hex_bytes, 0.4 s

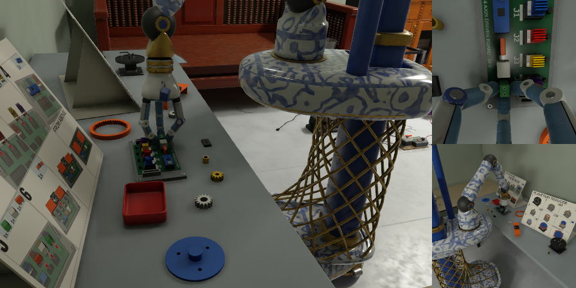R -117 398 792, 1 98 -17, -96 5 27, 11, tips 0 -15 146, 14 9 146, -8 4 144. Base. Camera 427, 1 46 89, 100 -3 0

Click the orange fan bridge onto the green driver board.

800800800800800800D438007C87FE82680F7FF77E85381F800800800
